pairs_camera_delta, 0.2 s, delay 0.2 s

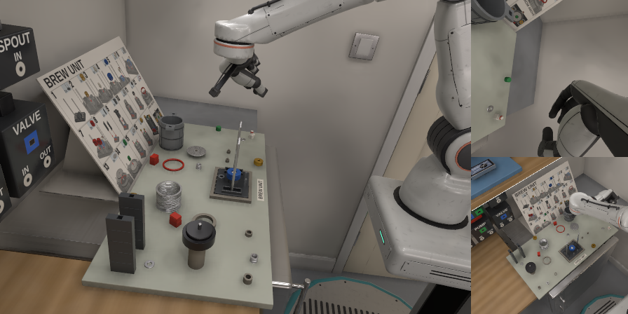R 60 -200 979, 57 39 72, -54 -49 69, 10, tips 24 44 154, 25 90 156, 9 61 105, -14 57 93, -31 55 84. Base. Camera 1342, 12 -85 -51

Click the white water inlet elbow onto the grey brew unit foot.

position x=+13 y=+9 z=+11 rotation rx=+2.2 ry=-20.8 rz=-11.4 grip=+1 thumb thumb_x=+0 thumb_y=-1 thumb_z=+1 index index_x=+0 index_y=+0 index_z=+1 middle middle_x=+0 middle_y=+1 middle_z=+0 ring ring_x=+0 ring_y=+0 ring_z=+1 little little_x=+1 little_y=+0 little_z=+0 | base forward=+0 left=+0 turn_left=+0.0
